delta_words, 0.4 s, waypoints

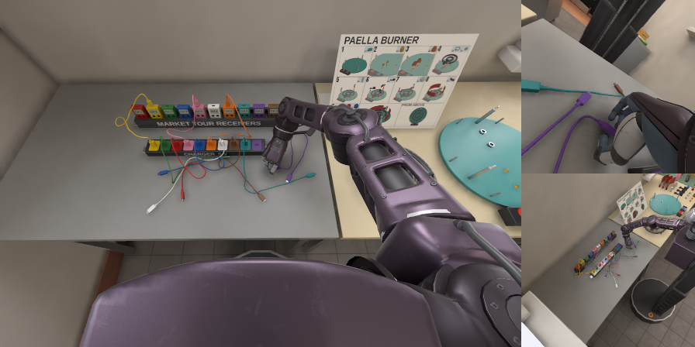R 53 631 347, -2 100 -3, -46 -3 -89, 15, tips 14 20 90, 14 59 92, 6 36 62, -8 34 55, -18 33 50. Base. Head 0 63. Camera 1435, 0 89 45, 100 0 0

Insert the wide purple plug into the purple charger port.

R right 1 down 1 tipaway 0 close 7t501505500i500494500m500500500r500500500l500500500 B500500500 E501500
